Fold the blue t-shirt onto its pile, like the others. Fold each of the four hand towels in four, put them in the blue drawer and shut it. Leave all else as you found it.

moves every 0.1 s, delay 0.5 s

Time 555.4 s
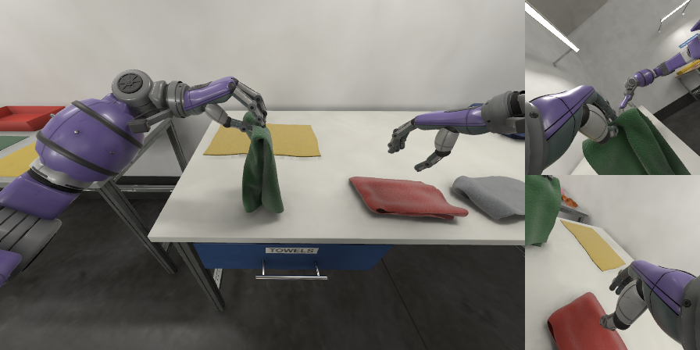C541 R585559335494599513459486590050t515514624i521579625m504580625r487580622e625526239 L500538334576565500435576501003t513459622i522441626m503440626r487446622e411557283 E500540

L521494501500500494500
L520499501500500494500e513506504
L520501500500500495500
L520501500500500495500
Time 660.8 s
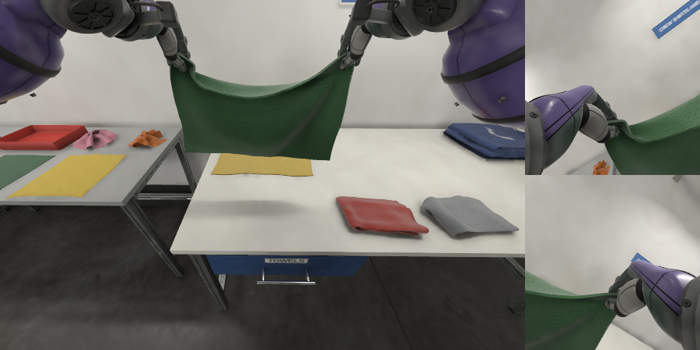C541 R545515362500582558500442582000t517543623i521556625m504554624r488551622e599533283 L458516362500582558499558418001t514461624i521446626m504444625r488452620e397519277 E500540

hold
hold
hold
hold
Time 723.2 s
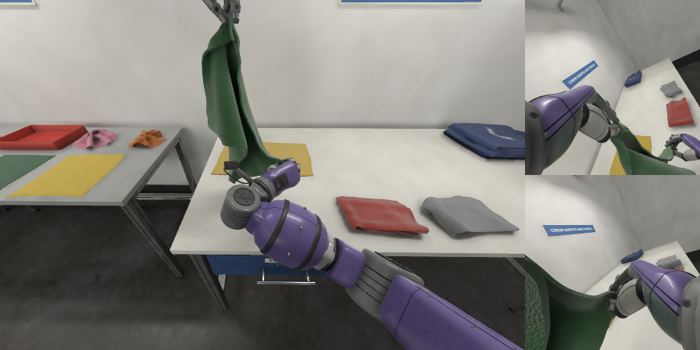C541 R517579354502545589594469514001t517543622i522558625m504560624r488554622e558588277 L483498358529595515417532454000t516458623i522443626m504444625r487448621e420504289 E500540

R518485495492488490500 L484514493499498501500m500506497
R517483495492488489500e533481499 L485516493499497501500
R518482495492488489500e532478499 L485517493499497501500
R516482496492489490500e528478498 L487518494499498501500
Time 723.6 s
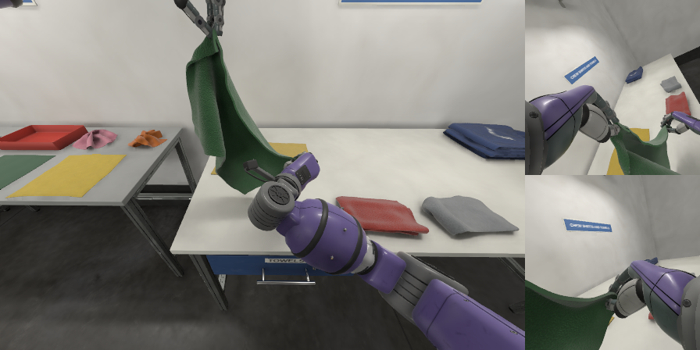C541 R526574352495555583585458533001t518542622i522558625m504559624r488554622e573585276 L475503355527595516418531452000t516458623i521443626m504444625r487449621e412509286 E500540

R515482496492489490500 L488518494500498501500
R513481496492489490500 L489518494500498501500
R512481496492489490500 L490519494499498500500
R511480496492489490500 L491519494499498500500e486507487
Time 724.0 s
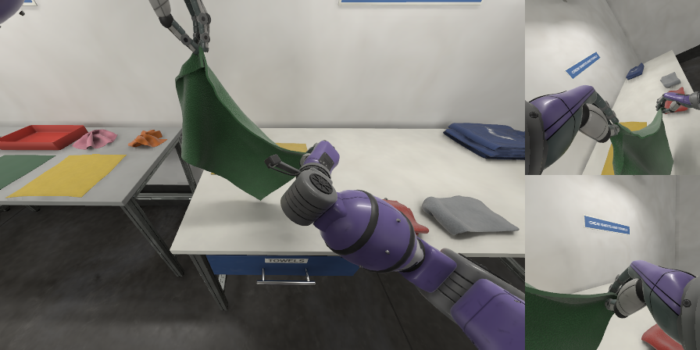C541 R533568349491566575570451552001t518542622i522558625m504559624r488554622e587578275 L468509352525595516420530448000t516458623i520443626m504444625r487449621e404513282 E500540

R510480496492489490500 L492519494499498501500e487506487
R509481496493489491500 L494518494500498501500
R508481496493490491500 L495519494500498501500
R506481497493490491500 L495518494499498500500
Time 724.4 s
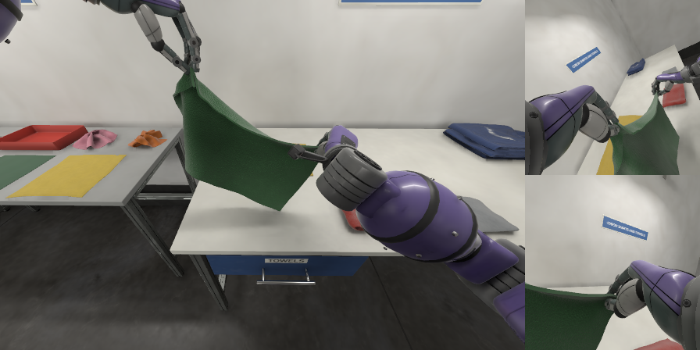C541 R539561347490576565552449568001t518542622i522558625m504559624r488554622e596569274 L463517350524596516421529446000t516458623i520443626m504444625r487449621e398518277 E500540

R505482497494491492500e508479501 L496518495499498500500
R504483497494491493500 L497517495500498501500
R504484497494492493500 L499516495500498501500
R502485497495492493500 L500514496
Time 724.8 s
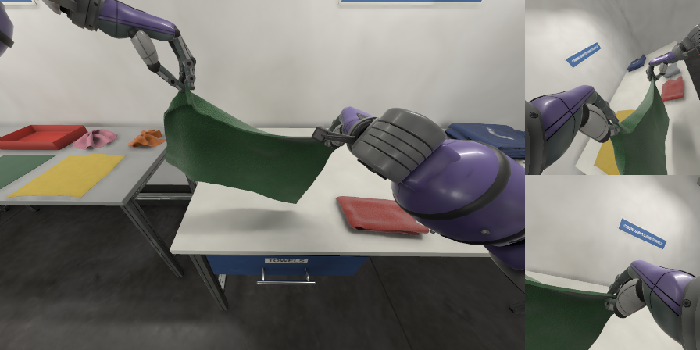C540 R543553345491583556535450579001t519542622i522558625m504559624r488554622e601562274 L461524347523596516422528443000t516458623i520443626m504444625r487449621e394520274 E500540

R501487498495493494500m500494498 L499514496499499500500
R501488498495494494500 L499513496499498500500
R501490498496495495500 L500510497
R500493499498497497500 L501506498
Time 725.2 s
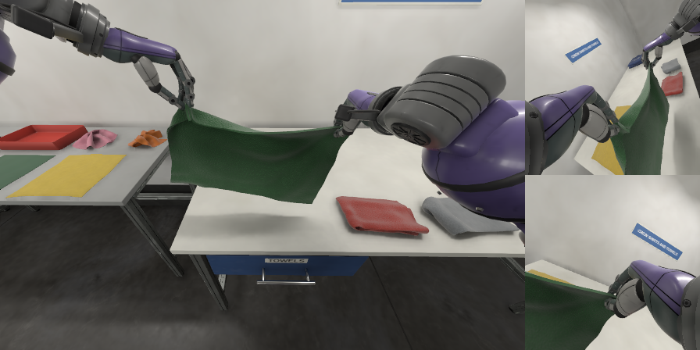C541 R546546344495588546518455588001t519542622i522558625m504558624r488554622e604553274 L459532345521596517424527441000t515458623i520443626m504444625r487449621e390523270 E500540

hold
L500500500
hold
hold
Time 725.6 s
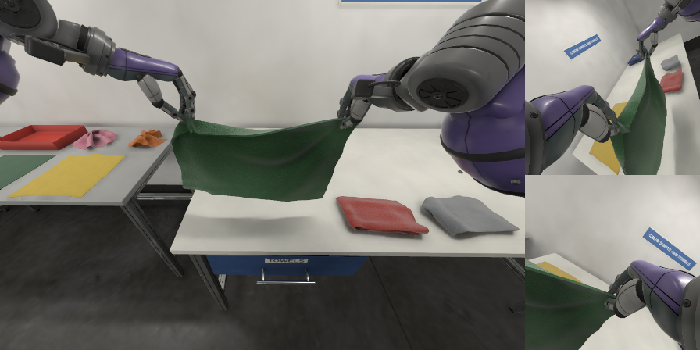C541 R546540342500592539503461592001t519542622i522558625m504558624r488554622e604547277 L459538343521596516426526439000t515458623i520443626m504444625r487449621e388526267 E500540

hold
hold
R501505492499500500500 L501507492500499500500
R501509484 L501514484500497500500
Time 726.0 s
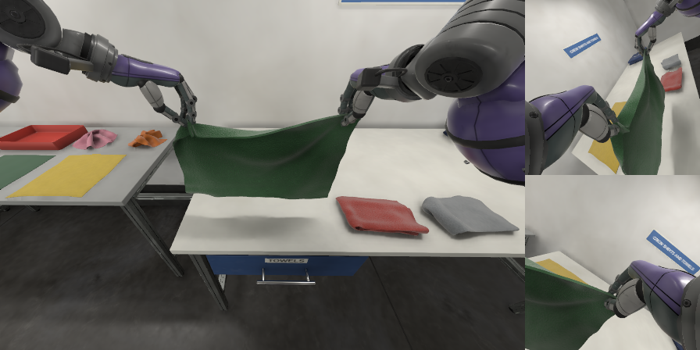C541 R546539342501593537501463593001t519542622i522558625m503558624r488554622e604546277 L459540343520597516426526438000t515458623i520443626m504444625r487449621e388526267 E500540

R501511480499499500500 L502517480500497500500
R501511481 L502516481500497500500
R501512481498500500500 L502518481500497500500
R501512482 L501517481500497500500
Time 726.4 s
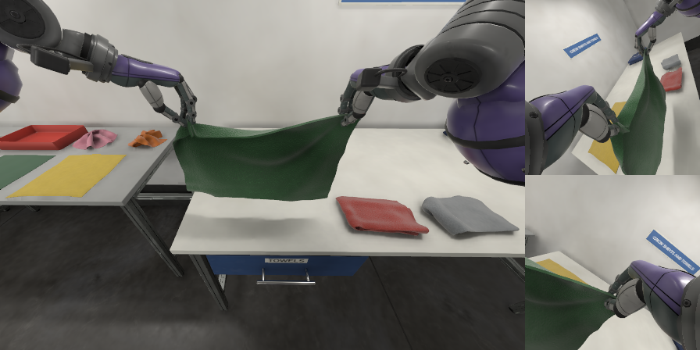C541 R546539342501593537501463593001t519542622i522558625m503558624r488554622e604547276 L459540342521596516426526438000t515458623i520443626m504444625r487449621e387527266 E500540

R501511481 L501517481500497500500
R501512483498500500500i498485494 L502516483499498501500
R501514492497500500500 L502517492498499502500
R501516503495500500500 L501518503497500503500
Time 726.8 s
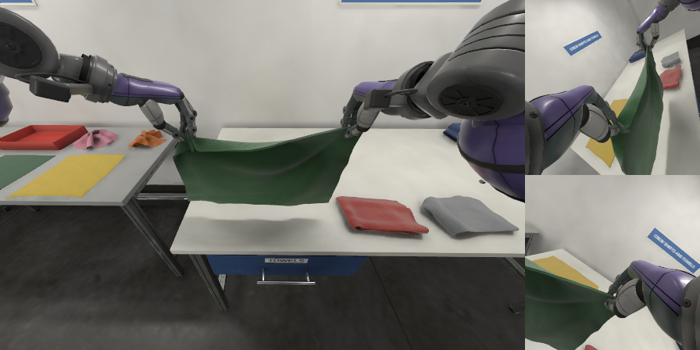C540 R547544334500593536500464593001t519542622i522558625m503558624r488554622e608549272 L459547334520596518429526435000t515458623i520443626m504444625r487449621e383529259 E500540

R500517509495500500500 L501518508497500503500
R500518510495500500500e499503500 L500517510497500503500e504500509
R500516513496500500500 L500516513497500503500
R500515518496500500500 L500515518497500503500
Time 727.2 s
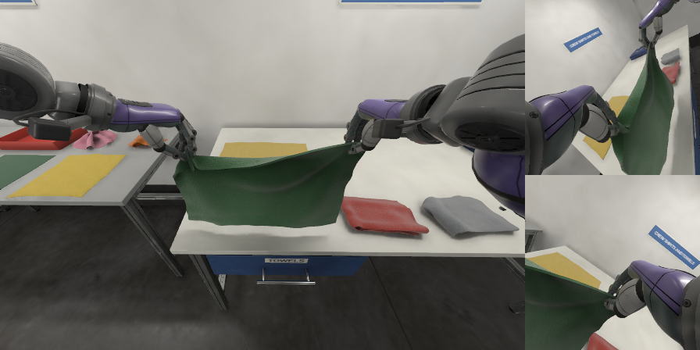C540 R547549326500594534501466594001t519542622i521558625m503558624r488554622e610551268 L460554327518597518431525432000t515458623i520443626m504444625r487449621e381531255 E500540

R500516522496500500500 L501516521497500503500
R500516522497500500500 L501516522498499502500
R500516521497500500500 L501516522498499502500
R500516521497500500500 L500516522498500503500
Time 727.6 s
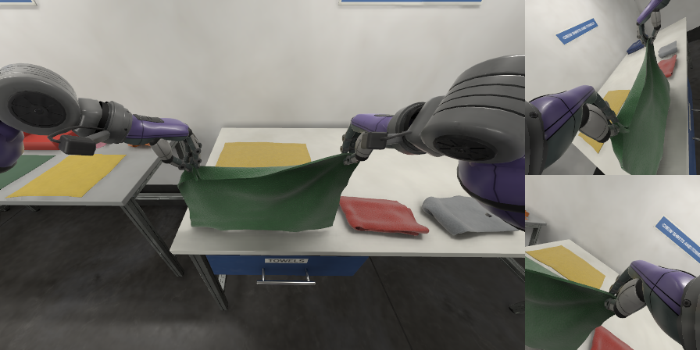C541 R548557329500596527501473596001t519542622i520558625m503558624r488554622e610552268 L460562330514598513430519431000t515458623i520443626m504444625r487449621e383532259 E500540

R500516522497500500500 L500516522498500503500
R500516522497500501500 L500516521498500503500
R500517521 L500517521
R500517520499500500500 L500517520e511503513
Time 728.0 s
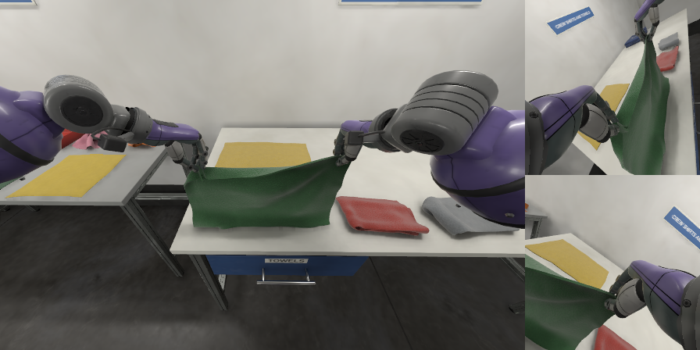C541 R548563338501598522501478598001t519542623i520558625m504557624r488554622e606555271 L460569339510599509430514430000t515458623i520443626m504444625r487449621e387534266 E500540

R501517520 L500517520500500501500
R500517520 L500516520
R500518520500500500500 L500517520
R500517520 L500516521500499500500
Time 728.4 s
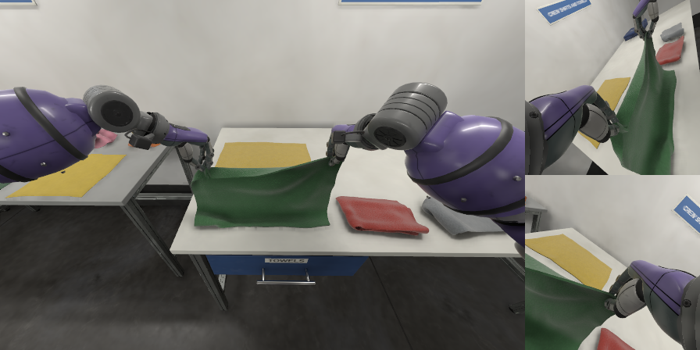C541 R547570347500599517501483599001t519542623i520558625m504557624r488554622e603558274 L460575348506600506429508430000t515458623i520443626m504444625r487449621e392536273 E500540

R501517520499500500500 L501517521
R500518520 L501518520500500501500
R500518521 L500518520
R500517520500500500500 L500517520499500501500
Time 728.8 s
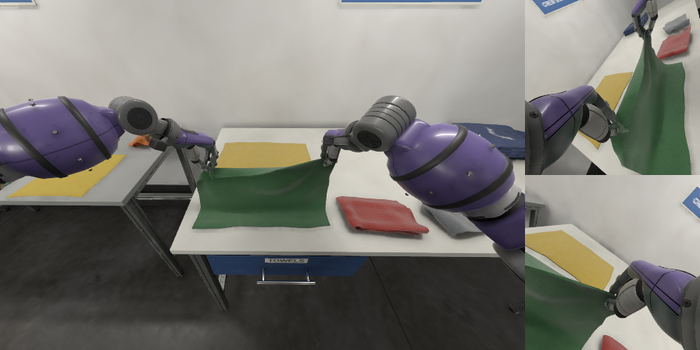C541 R548578356500599516501484599001t519542623i520558625m504557624r488554622e599561276 L460583357505600505429507430000t515458623i520443626m504444625r487449621e397538279 E500540

R500517520e490501507 L500516521
R500516519500500500500 L500516520
R500510512 L500510512
hold
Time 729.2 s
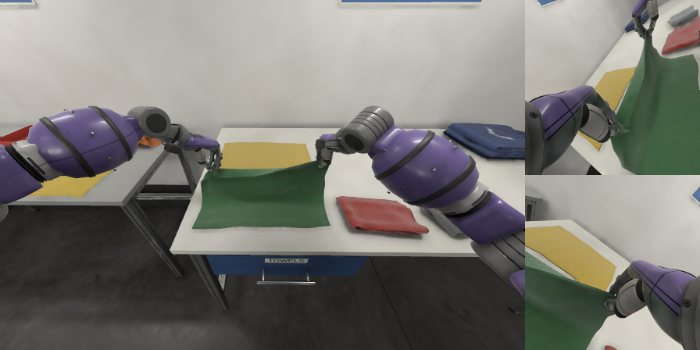C541 R548586365500599514501486599001t519542623i520558625m504557624r488554622e594563279 L461591366505600504429506430000t515458623i520443626m504444625r487449621e404542284 E500540

hold
hold
hold
hold
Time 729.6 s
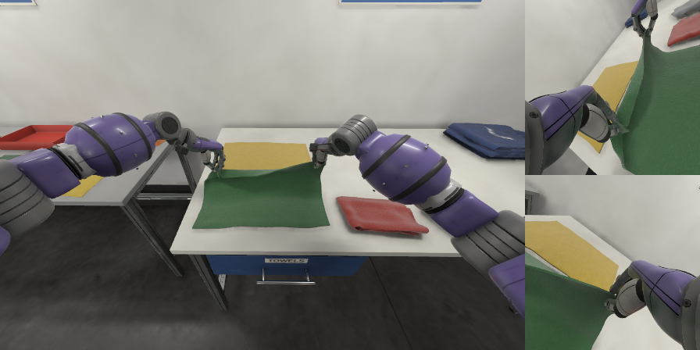C541 R548593373500599513500487599001t519542623i520558625m504557624r488554622e590564281 L461597374504600503429505430000t515458623i520443626m504444625r487449621e412546289 E500540

hold
R500500500
hold
hold
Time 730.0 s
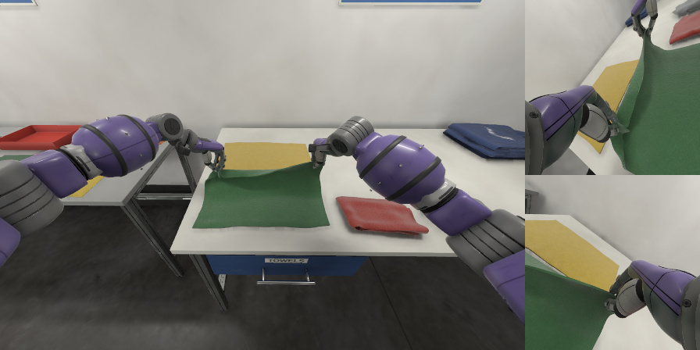C540 R548593373500599514500486599001t519542623i520558625m504557624r488554622e590564282 L461598374504600504429506430000t515458623i520443626m504444625r487449621e412546289 E500540

R500500493502500500500 L500500492500502500500
R500501485505500500500 L499501484501504499500
R501502481506500500500 L498501480501505499500
R500502482506500500500 L499501480501506499500e484499488
R500502483506500500500m501494498 L499501481501506499500
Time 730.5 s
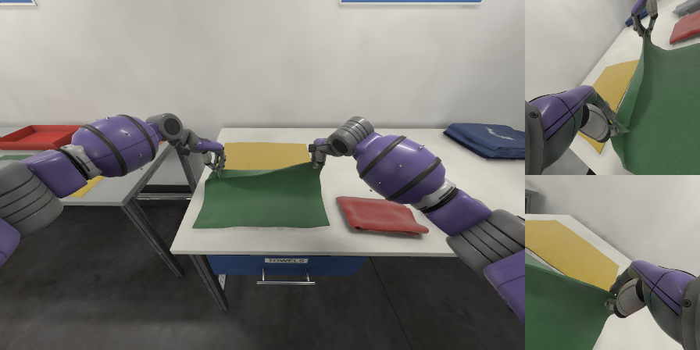C541 R548593373500599514501486599001t519542623i520558625m504557624r488554622e590564282 L461598374504600504429506430000t515458623i520443626m504444625r487449621e412546289 E500540

R500503483506500500500 L499502481501506499500
R501506482508500500500 L499504480500506499500
R501509483509500500500i500484494 L499506482500507499500
R501511483509500500500 L498507482500508499500
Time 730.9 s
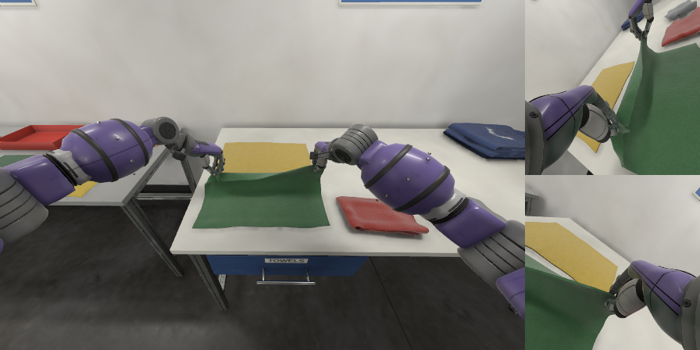C540 R548593368500598521501479598001t519542623i520558625m503558624r488554622e596567275 L460598368505600505425507434000t515458623i520443626m504444625r487449621e406546285 E500540

R500511482509500500500t500522490r500499500 L498508482500508499500
R500511482509500500500 L498507482500508499500
R500511482509500500500e509508480 L499508482500508499500
R500512484509500500500t499523489 L499509483500508499500
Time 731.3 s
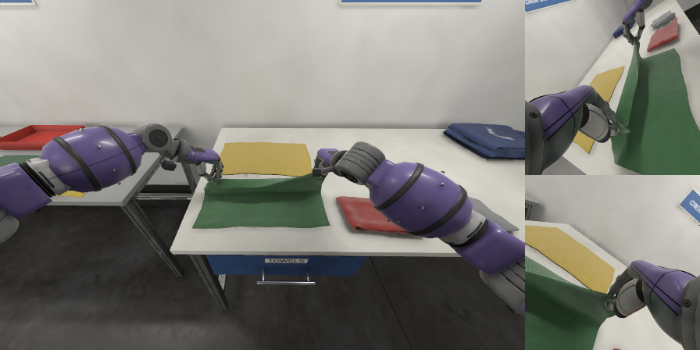C540 R548595361501595532501468595001t519542622i520558625m504557624r488554622e601571267 L460599359507600506419509441000t516458623i520443626m504444625r487449621e400547280 E500540

R500514485508500500500m500493497 L499510485500508500500
R500515485507500500500 L499510486500508500500e496501495
R500514486507500500500 L499511485500508500500
R500514486508500500500 L499511485500508500500
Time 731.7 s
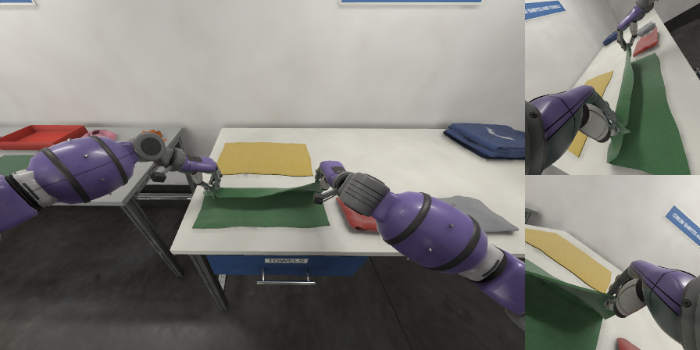C540 R548600353501590544501456590001t519542623i522558625m504558625r488553622e604575258 L459602352509599505413510452000t516458623i520443626m504444625r487449621e397550276 E500540

R500513487508500500500 L499511486499507500500
R500509491i498483493 L499506492499504500500
hold
L500500500
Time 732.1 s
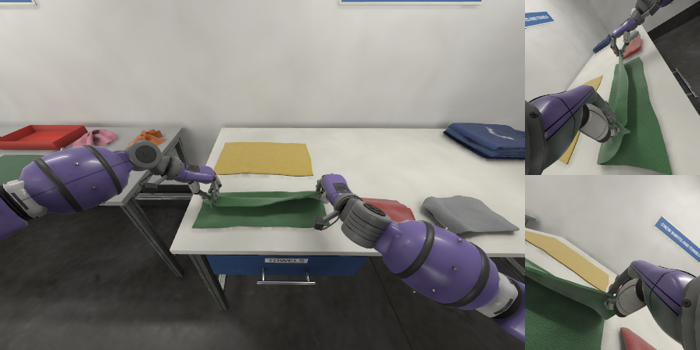C541 R548605347501584554501446584001t519543623i522559625m504558625r488553622e606579250 L459606345510599504408511462000t516458623i520443626m504444625r487449621e395551273 E500540

R500500501
hold
hold
hold
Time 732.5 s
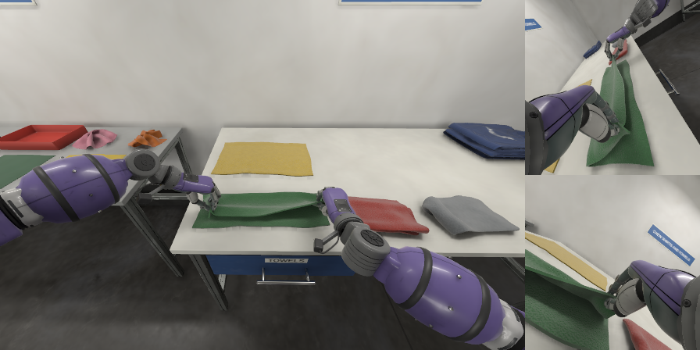C540 R548609343500579561501439579000t519543623i521559625m504558625r488553622e606582245 L459610340510599503405511470000t516458623i520443626m504444625r487449621e394552272 E500540

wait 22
R500501496 L500501497500503501500
R500503492 L500502493500505501500
R500504490 L500503491500506501500
R500504490 L499503492500506502500
R500504490 L499503492499507502500
